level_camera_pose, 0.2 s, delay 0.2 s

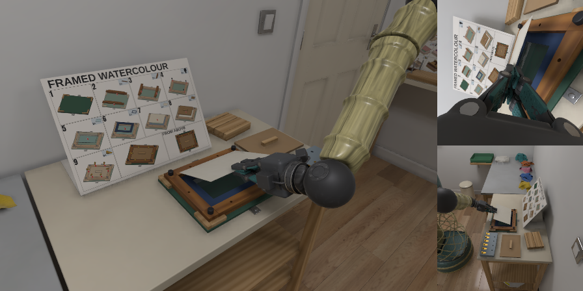R 83 409 570, -57 40 72, 25 92 -31, 0. Camera 1316, 3 52 85, 100 -5 0
R521602393443540572525592469000

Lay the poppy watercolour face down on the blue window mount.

R521603393443540572525592469000
